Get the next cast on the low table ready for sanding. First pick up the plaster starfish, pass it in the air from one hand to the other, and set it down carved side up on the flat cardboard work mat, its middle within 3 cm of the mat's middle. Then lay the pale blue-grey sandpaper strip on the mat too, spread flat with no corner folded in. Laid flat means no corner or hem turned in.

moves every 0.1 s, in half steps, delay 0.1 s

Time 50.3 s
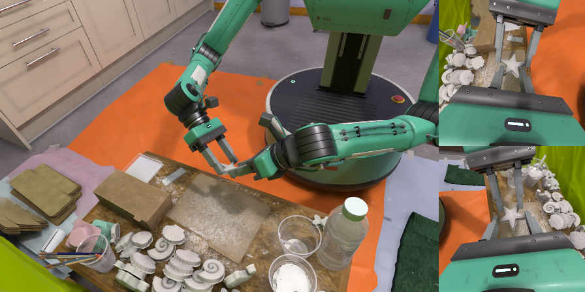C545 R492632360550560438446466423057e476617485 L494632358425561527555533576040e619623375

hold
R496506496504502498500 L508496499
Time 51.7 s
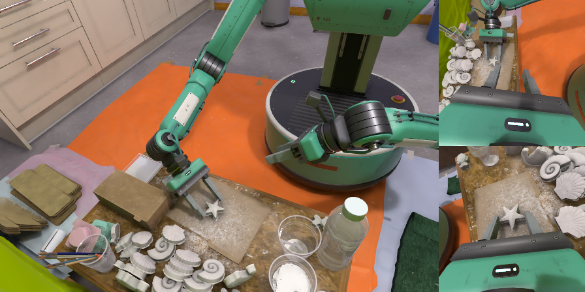C545 R478658347555564447431500428057e479618464 L518623360425561527555533577050e639627373

hold
hold
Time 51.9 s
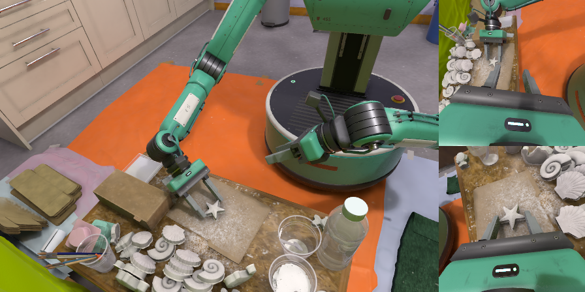C545 R478658347555564447431500428057e479618464 L518623360425561527555533577050e639627373

R500504500
R500508500
R502510500 L502502500
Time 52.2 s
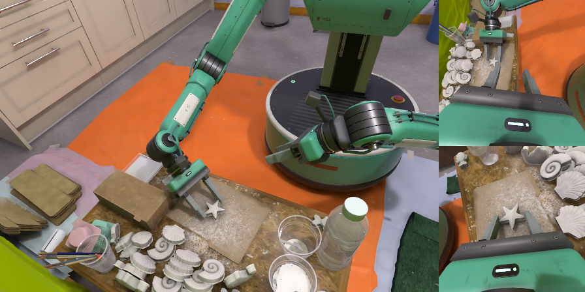C545 R478658347555564447431500428057e479618464 L517623360425561527555533577050e639627373

R502510500
R500500500
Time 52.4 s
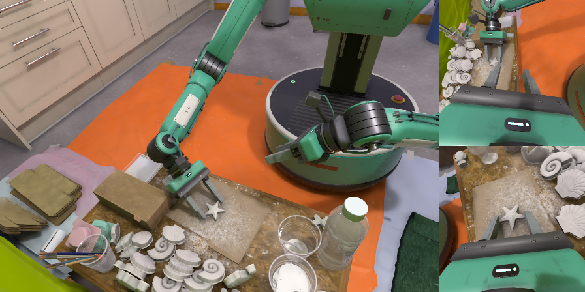C545 R478659347555564447431500428057e479618463 L517623360425561527555533577050e639627373

hold
hold
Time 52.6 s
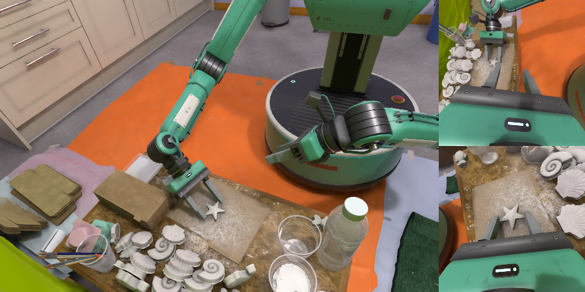C545 R478659347555564447431500428057e479618463 L518623360425561527555533577050e639627373

hold
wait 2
R502500502500500500513
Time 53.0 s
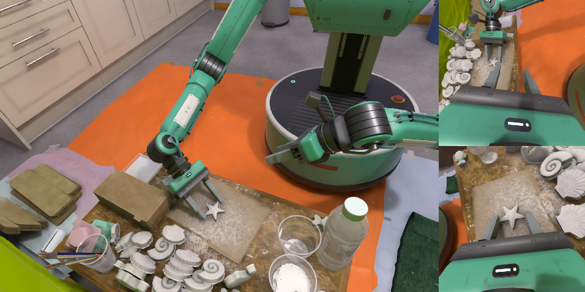C545 R478659347555564447431500428057e479618463 L518623359425561527555533577050e639627373

L500500502
hold
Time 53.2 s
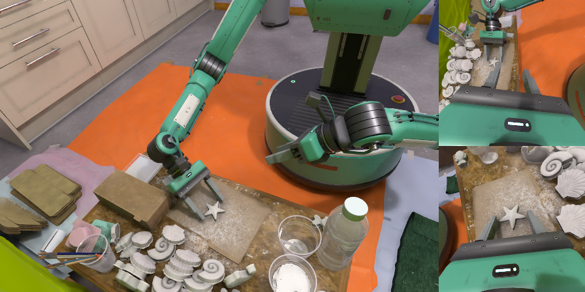C545 R478659347555564447431500428070e479618464 L518623359425561527555533577050e639627373

hold
R500498500
R496482504
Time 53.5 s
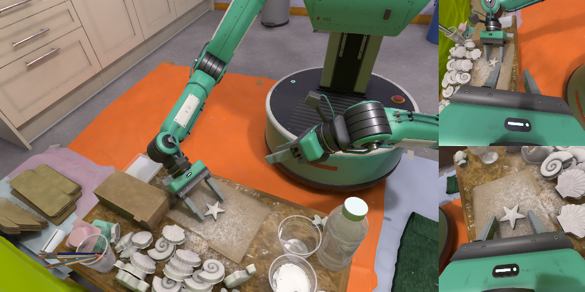C545 R478659347555564447431500428070e479618464 L517623360425561527555533577050e639627373

R491462511500500502528
R478450524507500508500
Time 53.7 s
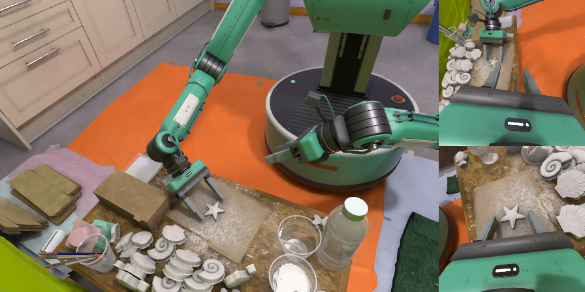C545 R478658347555564447431500428070e478617464 L517623360425561527555533577050e639627373

R467450535513502513500
R459470543520502521500
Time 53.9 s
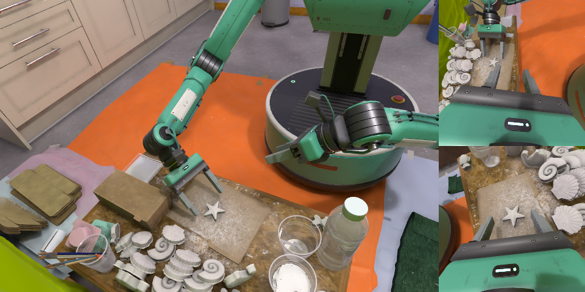C545 R475652350554567448430500428095e475616467 L517623360425561527555533577050e639627373

R457494545526504524500
R455502547528504524500
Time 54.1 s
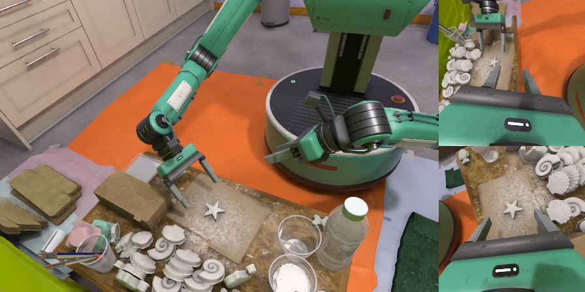C545 R471649354548574453430500429098e471612470 L517623360425561527555533577050e639627373

R457502547526504524500e473474510
R457502547526504526500e477476508
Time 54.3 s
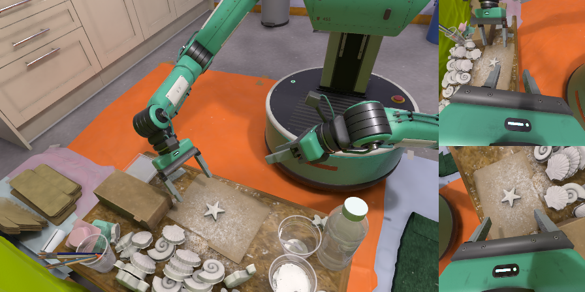C545 R466649360540583460428501430098e467609472 L517623360425561527555533577050e639627373

R456502549528504526500e476472506
R456500549528504526500e476470504
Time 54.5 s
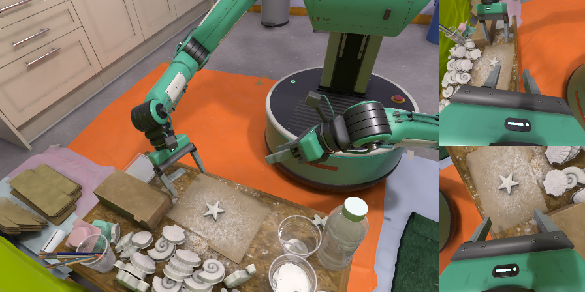C545 R461649365531590468427501431098e465606473 L517623360425561527555533577050e639627373

R455500547528504526500e476472502
R456500549528504526500e478474500
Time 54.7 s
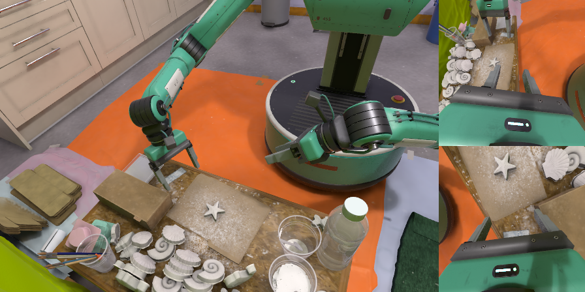C545 R456649370521595477426501433098e462603474 L517623360425561527555533577050e639626373

R457502547526504524500e484478499
R465522541522502520500
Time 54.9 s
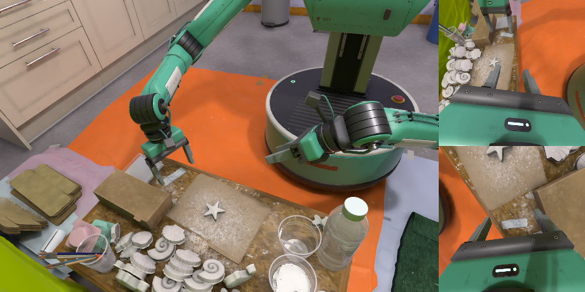C545 R451649375512599487425500434098e460601474 L517623360425561527555533577050e639627373

R476540528515502515500
R487542515509500507500
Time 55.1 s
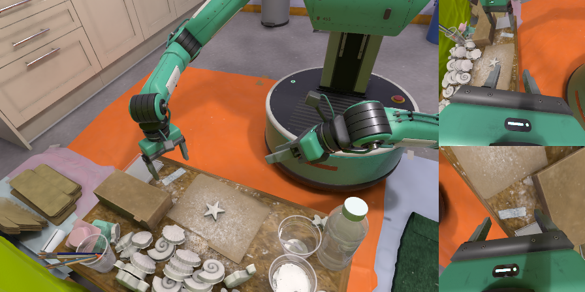C545 R447651380504600496424500435098e459599475 L517623360425561527555533577050e639626373

R496532504504500504500
R500518500
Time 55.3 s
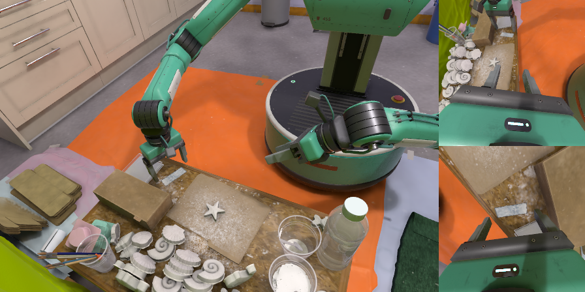C545 R445656382501600499424500435098e459600475 L517623360425561527555533577050e639627373

R502510500
hold
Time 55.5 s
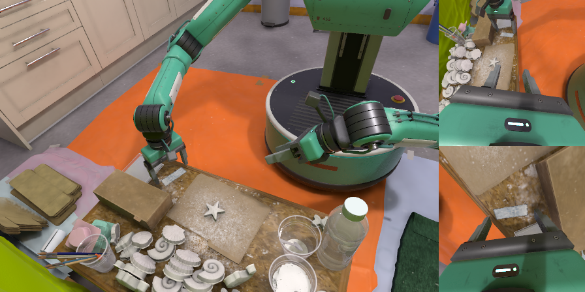C545 R445658382500600500424500435098e460600474 L517623360425561527555533577050e639627373

hold
hold
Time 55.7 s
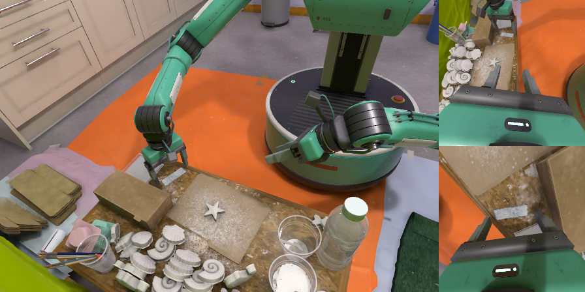C545 R445659382500600500424500435098e460600474 L517623360425561527555533577050e639627373

R502502500
R504506500
R506510500500502500500
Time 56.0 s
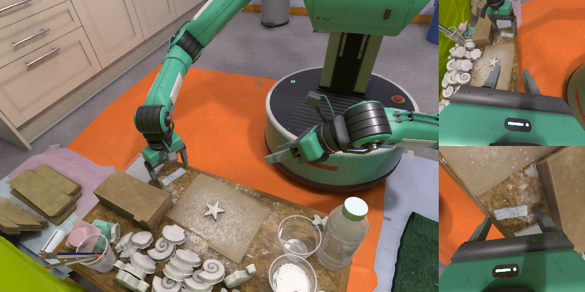C545 R445659382500600500424500435098e460600474 L517623360425561527555533577050e639627373

R506512498
R504510498
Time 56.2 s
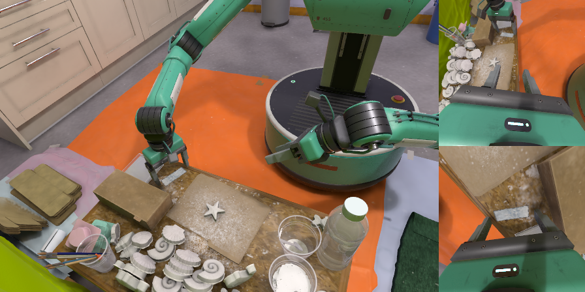C545 R446660382500600500424500436098e460601474 L517623360425561527555533577050e639627373

R502510500
R502510502
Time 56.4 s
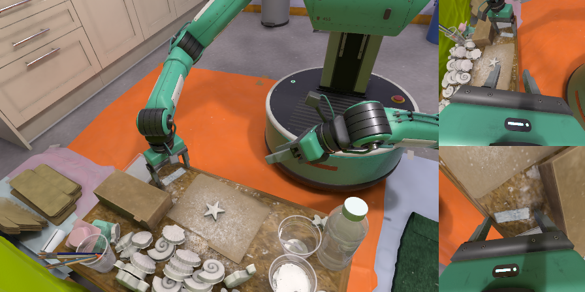C545 R446661381500600500423500436098e461601473 L517623360425561527555533577050e639627373

R502510500
R500510500
